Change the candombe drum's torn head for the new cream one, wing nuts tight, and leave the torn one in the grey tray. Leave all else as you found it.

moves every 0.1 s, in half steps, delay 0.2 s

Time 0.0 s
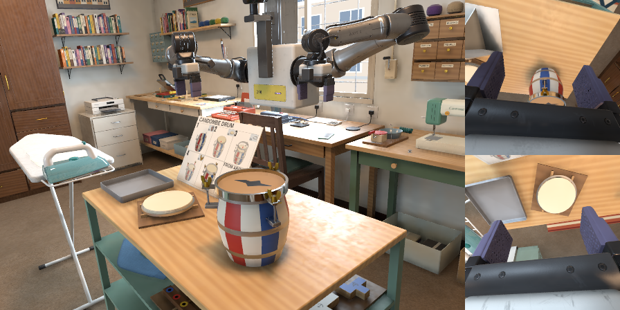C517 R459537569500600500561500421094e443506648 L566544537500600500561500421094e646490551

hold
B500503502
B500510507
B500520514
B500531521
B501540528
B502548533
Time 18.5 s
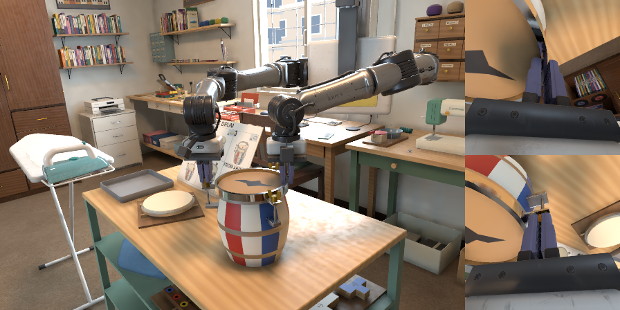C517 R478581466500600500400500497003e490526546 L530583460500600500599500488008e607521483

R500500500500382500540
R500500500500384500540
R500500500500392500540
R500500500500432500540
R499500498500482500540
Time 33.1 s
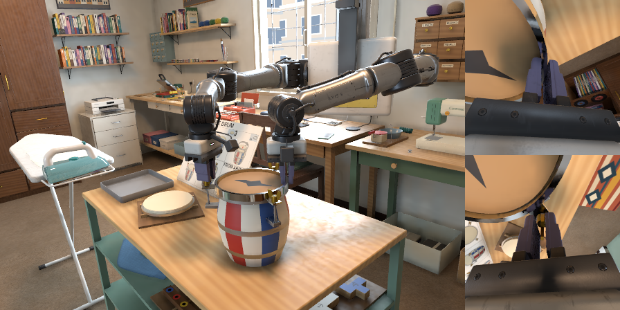C517 R478580466500600500456500410016e490527546 L530583460500600500599500488008e607521483

R500500500500594500500
R500500500500614500500e501490498 Le500498500
R500500500500618500500
R501500498500618500500
R502500499500616500500
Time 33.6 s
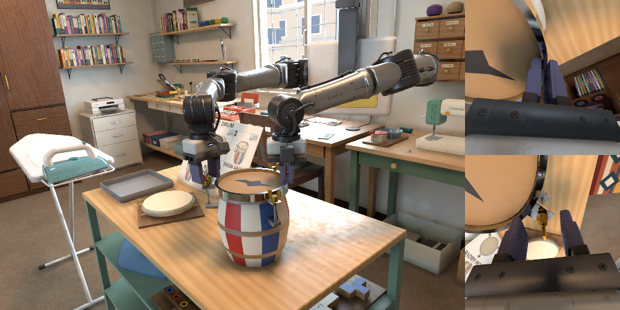C517 R477580466500600500414500449045e490526546 L530583460500600500599500488008e606521483

R500500500500616500500
R500500500500618500500
R500500500500618500500
R502498499500618500460
R500500500500618500460
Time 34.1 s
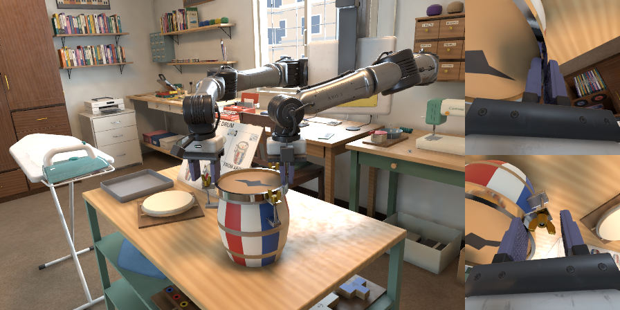C517 R477580466500600500411500546045e490526546 L530583460500600500599500488008e606521483

R500500500500616500460
R500500500500616500500
R502500499500608500463
R502500499500566500500
hold
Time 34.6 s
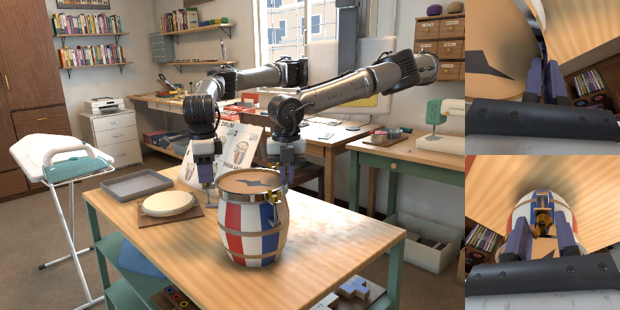C517 R478580466500600500513500599024e490525546 L530583460500600500599500488008e606521483

R500500500500498500500
R500500500500486500500
R500500500500450500500
R500500500500412500500
R500500500500392500500
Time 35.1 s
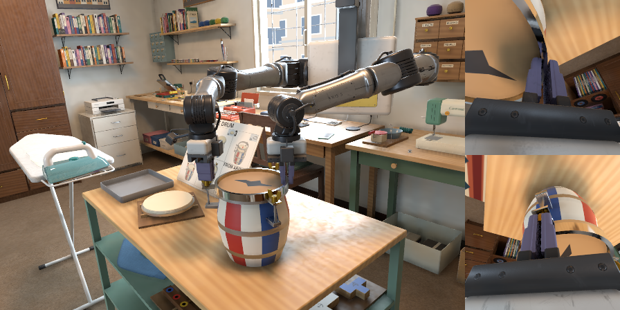C517 R478580466500600500522500597003e490526546 L530583460500600500599500489008e606521483

R500500500500386500500
R499500498500384500500
R499500498500384500500
R500500500500384500500
R500500500500384500500
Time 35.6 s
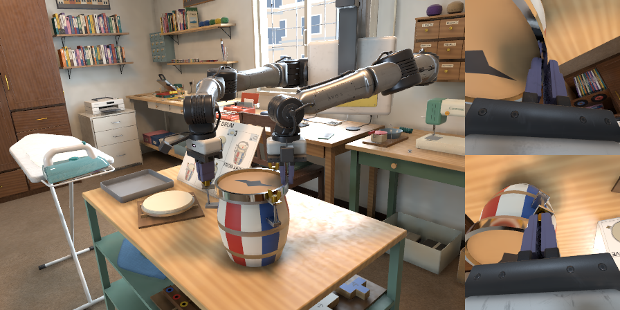C517 R478580466500600500435500576003e490526546 L530583460500600500599500489008e606521483

R500500500500384500500e499496498
R500500500500382500500
R500500500500382500500
R500500500500384500540
R500500500500384500540
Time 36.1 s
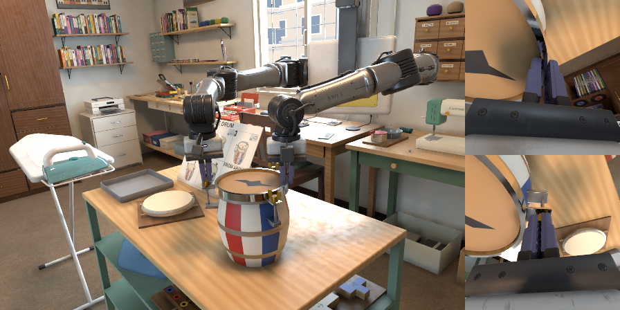C517 R478580466500600500407500464003e490526546 L530583460500600500599500489008e606521483

R500500500500390500540
R500500500500430500540
R500500500500482500536
R502500499500544500500
R502500499500594500500
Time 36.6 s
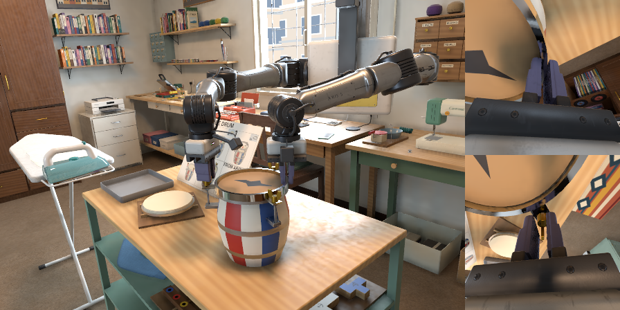C517 R477580466500600500465500406018e490527546 L530583460500600500599500489008e606521483

R499500498500614500500
R499498498500618500500
R500500500500618500500
R500500500500618500500
R500500500500616500500e498492501
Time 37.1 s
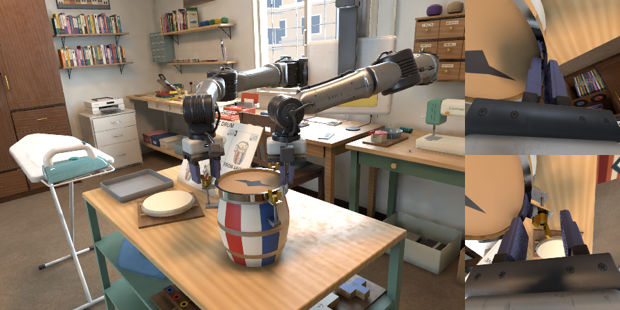C517 R477580466500600500409500459045e490527546 L530583460500600500599500489008e606521483

R502500499500616500500
R502500499500618500500
R500500500500618500460
R500500500500616500460
R500500500500616500460
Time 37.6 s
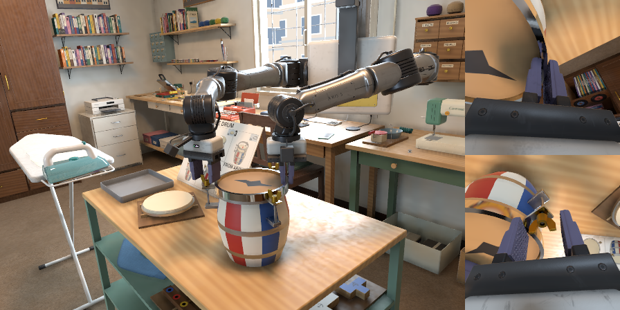C517 R478580466500600500432500573045e490526546 L530583460500600500599500489008e606521483

R502498499500618500500
R502498499500610500460
R499500498500568500500
hold
hold
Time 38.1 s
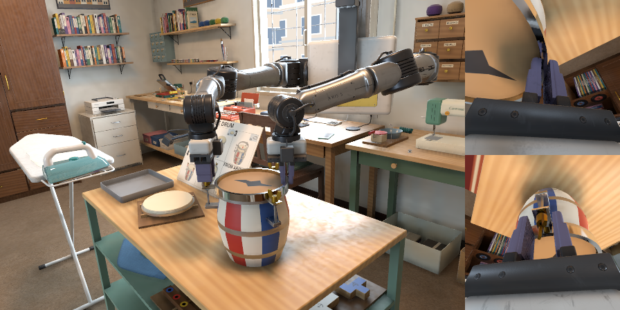C517 R478580466500600500529500596018e490525546 L530583460500600500599500489008e606521483

R502500499500500500500
hold
hold
R502500499500450500500
R502500499500400500500
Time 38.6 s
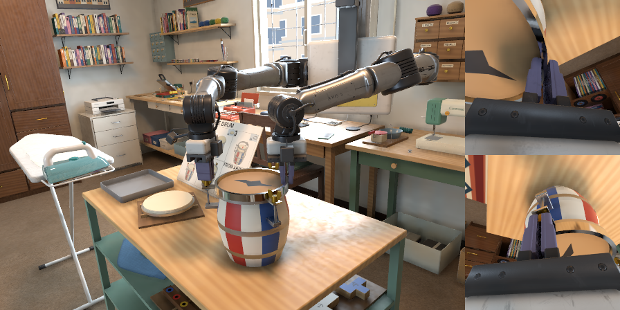C517 R477580466500600500533500594003e490525546 L530583460500600500599500489008e607521483

R502500499500384500500
R502500499500382500500
R502500499500382500500
R500500500500384500500
R500500500500384500500
